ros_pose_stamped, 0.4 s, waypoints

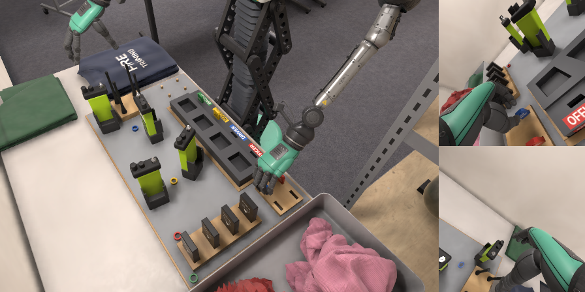R 572 21 286, 0 0 -100, 100 0 0, 96, tips 15 -12 123, 21 106 124, 4 106 125, -13 107 122, -28 104 102. L 346 543 75, 9 13 -99, -99 6 -9, 20, tips 15 -29 125, 21 -64 126, 4 -65 125, -13 -65 121, -28 -67 109. Base. Camera 698 825 786, -35 -51 -79, -82 57 0
right_pose: {position: {x: 0.5716, y: 0.0207, z: 0.2857}, orientation: {x: -0.707, y: -0.707, z: 0.000, w: 0.000}}
right_gripper: {position: 0.0960}
right_thumb: {thumb_x: 0.0149, thumb_y: -0.0120, thumb_z: 0.1231}
right_index: {index_x: 0.0211, index_y: 0.1056, index_z: 0.1242}
right_middle: {middle_x: 0.0039, middle_y: 0.1063, middle_z: 0.1253}
right_ring: {ring_x: -0.0126, ring_y: 0.1067, ring_z: 0.1216}
right_little: {little_x: -0.0282, little_y: 0.1044, little_z: 0.1022}
left_pose: {position: {x: 0.3465, y: 0.5430, z: 0.0747}, orientation: {x: -0.684, y: 0.725, z: 0.016, w: 0.080}}
left_gripper: {position: 0.0203}
left_thumb: {thumb_x: 0.0147, thumb_y: -0.0292, thumb_z: 0.1249}
left_index: {index_x: 0.0208, index_y: -0.0643, index_z: 0.1258}
left_middle: {middle_x: 0.0040, middle_y: -0.0647, middle_z: 0.1252}
left_ring: {ring_x: -0.0125, ring_y: -0.0655, ring_z: 0.1212}
left_little: {little_x: -0.0280, little_y: -0.0671, little_z: 0.1093}
base: {forward: 0.0000, left: 0.0000, turn_left: 0.000}

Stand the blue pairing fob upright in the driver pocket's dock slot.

right_pose: {position: {x: 0.5719, y: 0.0210, z: 0.2852}, orientation: {x: -0.707, y: -0.707, z: 0.000, w: 0.000}}
left_pose: {position: {x: 0.3470, y: 0.5428, z: 0.0514}, orientation: {x: -0.687, y: 0.722, z: 0.017, w: 0.079}}
left_gripper: {position: 0.0012}
left_thumb: {thumb_x: 0.0147, thumb_y: -0.0387, thumb_z: 0.1239}
left_index: {index_x: 0.0208, index_y: -0.0543, index_z: 0.1248}
left_middle: {middle_x: 0.0040, middle_y: -0.0559, middle_z: 0.1252}
left_ring: {ring_x: -0.0125, ring_y: -0.0585, ring_z: 0.1212}
left_little: {little_x: -0.0271, little_y: -0.0584, little_z: 0.1093}
base: {forward: 0.0003, left: -0.0002, turn_left: 0.000}
